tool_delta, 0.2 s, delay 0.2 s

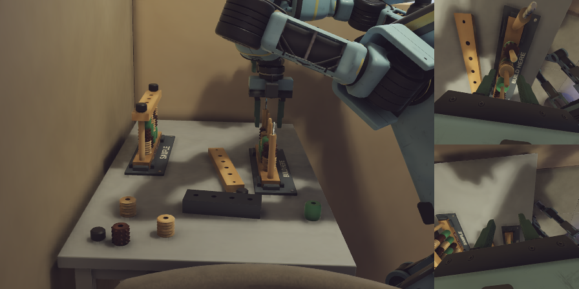R 153 283 1638, -1 100 0, 99 1 14, 50. L 146 376 1343, 0 100 0, 100 0 -1, 47. Base. Camera 504, 1 31 95, 100 -3 0

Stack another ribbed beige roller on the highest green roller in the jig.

R500500500 L491491431 B500500500
